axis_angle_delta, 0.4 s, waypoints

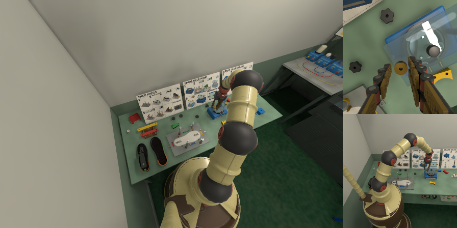R 619 -347 150, 0 -1 -100, -26 -97 1, 33. Base. Camera 50 174 1014, 54 -10 -84, -18 -98 0

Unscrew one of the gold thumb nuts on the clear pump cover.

position: 0.0 0.0 0.0; rotation: -0.71 -0.58 0.40 0.1; gripper: 2.1
base: 0.0 0.0 0.0
